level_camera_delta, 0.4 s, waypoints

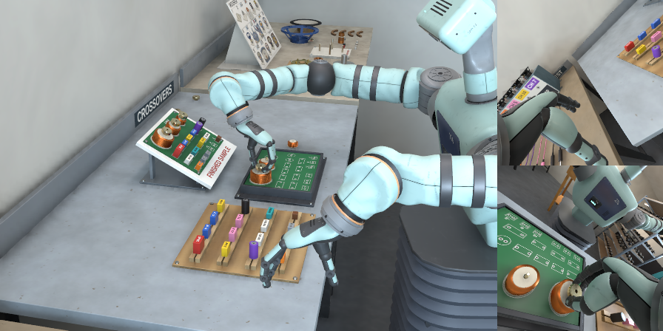R 36 626 1386, 0 100 1, 83 0 -56, 18, tips 13 23 104, 19 53 105, 4 53 105. L 83 544 790, 0 100 0, 100 0 -5, 81, tips 13 10 103, 18 -89 104, 3 -90 105. Base. Camera 1538, 0 41 91, 100 -1 0

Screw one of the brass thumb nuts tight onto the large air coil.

R501500499500592500485t501519494i499488496m500495498 L500500500 B500500500
